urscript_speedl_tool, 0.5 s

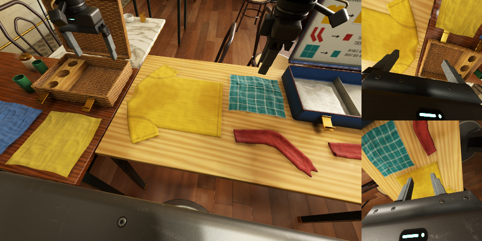R 232 262 375, 0 100 0, -34 0 -94, 44. L -270 280 455, 0 100 0, -98 0 17, 110. Base. Head 10 55. Camera 553, 0 82 57, 100 0 0

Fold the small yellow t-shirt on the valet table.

speedl(in_tool([-0.018, 0.020, 0.060, 0.00, 0.00, -0.04]), a=5) # right
rq_move(153) # right
speedl(in_tool([0.032, -0.040, 0.054, 0.00, 0.00, 0.46]), a=5) # left
rq_move(23) # left
set_base([0.000, 0.000, 0.000])
set_head([0.00, 0.00])
